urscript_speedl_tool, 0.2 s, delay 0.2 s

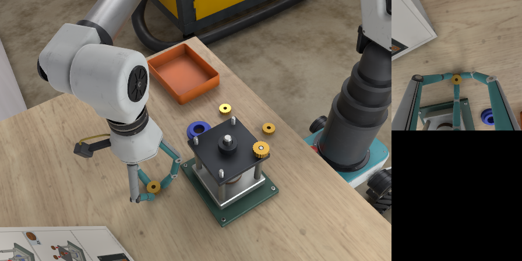R -127 582 317, 0 100 0, 21 0 98, 23, tips 0 -19 198, 15 8 199, -15 9 199. Camera 594, -6 79 61, 100 8 0

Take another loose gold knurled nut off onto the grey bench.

speedl(in_tool([0.000, 0.000, 0.000, 0.00, 0.00, 0.00]), a=5)
rq_move(212)
set_thumb([0.000, -0.013, -0.001])
set_index([0.010, 0.002, -0.002])
set_middle([-0.010, 0.003, 0.001])
